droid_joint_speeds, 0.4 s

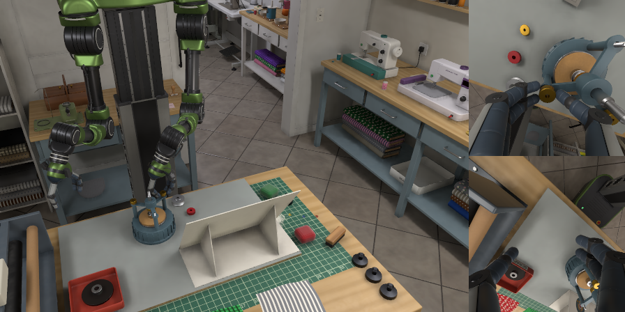R joints 25 0 122 -14 -85 -162, 441 -421 1071, -1 0 -100, -68 73 1, 90, tips 0 -54 146, 12 53 146, -12 53 147. L joints -32 11 96 26 -78 140, 478 -80 1001, -1 1 -100, 28 -96 -2, 24, tips 0 22 145, 12 -19 146, -12 -18 147. Torso joints 779. Base. Camera 1696 -336 1971, -76 35 -55, 42 91 0

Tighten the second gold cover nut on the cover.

[0.00, 0.00, 0.00, 0.00, 0.00, 0.00, 0.29, 0.000, 0.000, 0.000, 0.000, 0.000, 0.000, 0.000, 0.000, 0.000, -0.07, -0.04, 0.05, -0.35, 0.16, 0.56, 0.97, 0.000, -0.012, -0.004, 0.000, 0.005, -0.001, 0.000, 0.005, -0.002, 0.000, 0.000, 0.000, 0.000]
